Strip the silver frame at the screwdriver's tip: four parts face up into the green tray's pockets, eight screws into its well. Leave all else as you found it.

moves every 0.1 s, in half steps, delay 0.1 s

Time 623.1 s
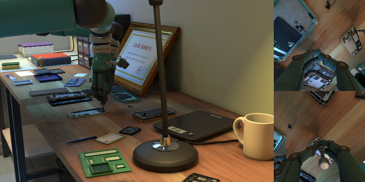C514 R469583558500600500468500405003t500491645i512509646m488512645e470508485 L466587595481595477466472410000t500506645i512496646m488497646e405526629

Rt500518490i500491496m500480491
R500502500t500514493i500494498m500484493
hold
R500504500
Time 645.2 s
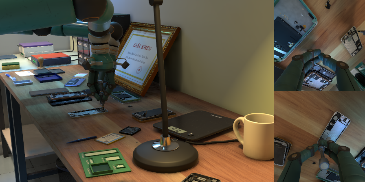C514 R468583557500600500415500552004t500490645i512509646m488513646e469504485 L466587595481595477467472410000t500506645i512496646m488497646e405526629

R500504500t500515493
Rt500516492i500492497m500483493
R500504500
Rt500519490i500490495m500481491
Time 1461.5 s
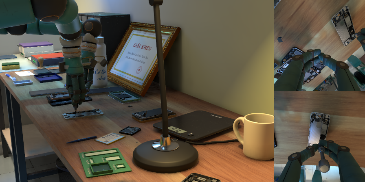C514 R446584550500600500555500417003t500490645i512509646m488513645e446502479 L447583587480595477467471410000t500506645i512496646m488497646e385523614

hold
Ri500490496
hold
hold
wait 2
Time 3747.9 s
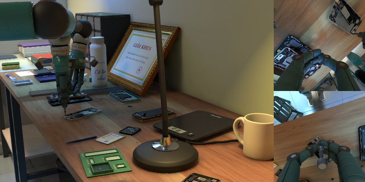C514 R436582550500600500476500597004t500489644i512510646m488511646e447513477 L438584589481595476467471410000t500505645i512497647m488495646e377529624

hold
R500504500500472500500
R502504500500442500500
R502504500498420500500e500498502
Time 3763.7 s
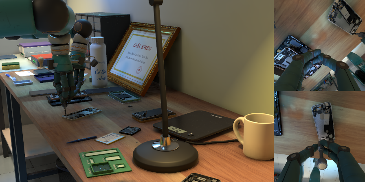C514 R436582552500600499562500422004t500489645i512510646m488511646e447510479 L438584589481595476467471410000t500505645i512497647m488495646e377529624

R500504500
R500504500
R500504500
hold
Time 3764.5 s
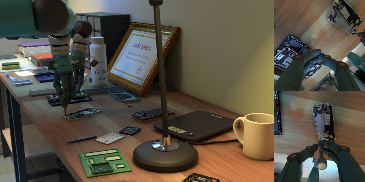C514 R436583552500600500568500427004t500489644i512510646m488511646e447511479 L438584589481595476467471410000t500505645i512497647m488495646e377529624

R499504496500402500500e500498500
R499504496498396500500
R499504496498396500500
R499504496500394502500
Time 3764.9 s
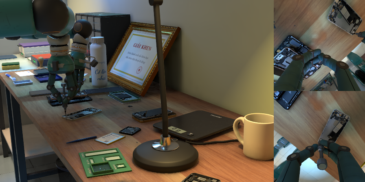C514 R436583551500600499600500495004t500489644i512510646m488511646e447511479 L438584589481595476467471410000t500505645i512497647m488495646e377529624

R499504496500394502500e501502494
R499504496498394500500
R499504496498402500500
R499504496500438500500
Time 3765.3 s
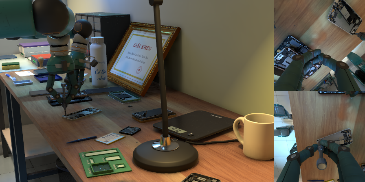C514 R436582551500600500576500566004t500489644i512510646m488511646e447511478 L438584589481595476467471410000t500505645i512497647m488495646e377529624

R502504498500476500500
hold
hold
hold
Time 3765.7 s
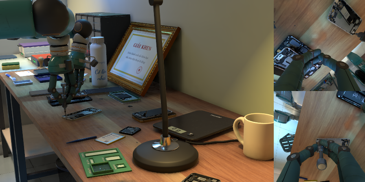C514 R436582550500600500562500578004t500489644i512510646m488511646e447511478 L438584589481595476467471410000t500505645i512497647m488495646e377529624

R500504498
hold
hold
hold
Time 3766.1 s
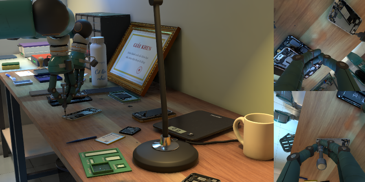C514 R436582550500600500562500578004t500489644i512510646m488511646e447511478 L438584589481595476467471410000t500505645i512497647m488495646e377529624

hold
hold
hold
hold
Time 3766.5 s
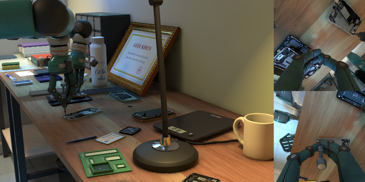C514 R436582550500600500562500578004t500489644i512510646m488511646e447511478 L438584589481595476467471410000t500505645i512497647m488495646e377529624

hold
R500504498498470500500e500496500
R502504498498438500500
R502504498500414500500
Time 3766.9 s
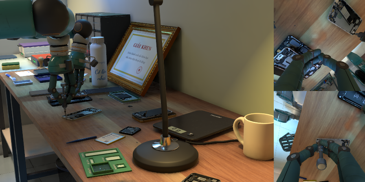C514 R436582550500600500556500583004t500489644i512510646m488511646e447511478 L438584589481595476467471410000t500505645i512497647m488495646e377529624

R504504497500402502500e500500498
R504504497498396500500t500520490m500481491
R504504499498394500500
R502504500498394500500
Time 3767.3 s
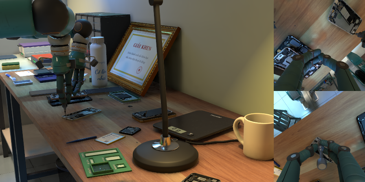C514 R436583550500600500481500598004t500489645i512510646m488511646e447511478 L438584589481595476467471410000t500505645i512497647m488495646e377529624

R502504500500396500500e500500500
R502504500500396500500
R502504500498402500500
R502504500498438500500
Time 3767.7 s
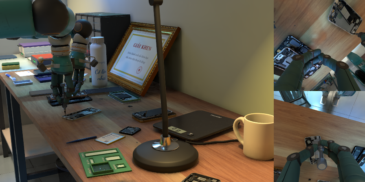C514 R437583550500600500424500566004t500489645i512510646m488511646e447511477 L438584589481595476467471410000t500505645i512497647m488495646e377529624

R502504500500476500500
hold
R500504500
hold
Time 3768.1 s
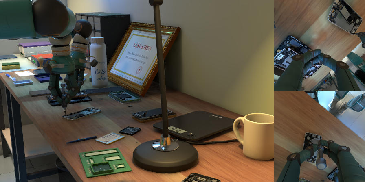C514 R437583550500600500409500542004t500489645i512510646m488511646e447512477 L438584589481595476467471410000t500505645i512497647m488495646e377529624

R500500500
R500496500
R502496498
hold
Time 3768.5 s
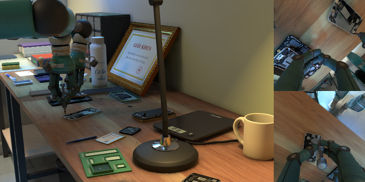C514 R437582550500600500409500542004t500489645i512510646m488511646e447512477 L438584589481595476467471410000t500505645i512497647m488495646e377529624

hold
R500502500
R500504500
R500504500
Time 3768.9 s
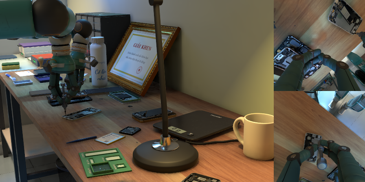C514 R437582550500600500409500542004t500489645i512510646m488511646e447512477 L438584589481595476467471410000t500505645i512497647m488495646e377529624

R500504500
hold
R500504500
hold
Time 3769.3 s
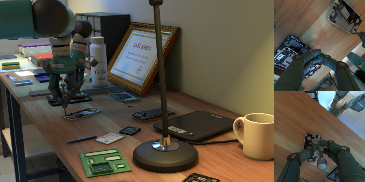C514 R437582550500600500409500542004t500489645i512510646m488511646e447512477 L438584589481595476467471410000t500505645i512497647m488495646e377529624

hold
hold
hold
R498500500
R498496500
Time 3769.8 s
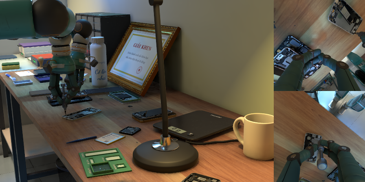C514 R437583550500600500409500542004t500489645i512510646m488511646e447512477 L438584589481595476467471410000t500505645i512497647m488495646e377529624

hold
hold
hold
R500502500
R500504500
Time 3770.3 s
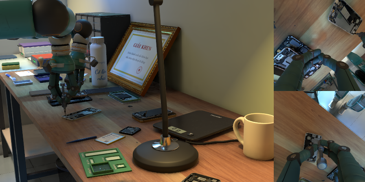C514 R437582550500600500409500542004t500489645i512510646m488511646e447512477 L438584589481595476467471410000t500505645i512497647m488495646e377529624

R500504500
R500504500
R500506500
hold
